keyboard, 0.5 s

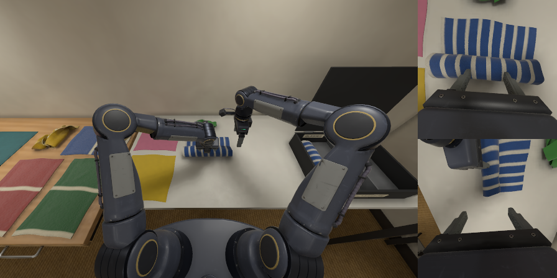R 143 514 465, 0 100 0, 0 0 100, 95. L -8 623 468, 0 94 34, 100 0 0, 75. Base. Head 0 49. Camera 686, 0 75 66, 100 0 0

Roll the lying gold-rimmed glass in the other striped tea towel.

L> r5 w33
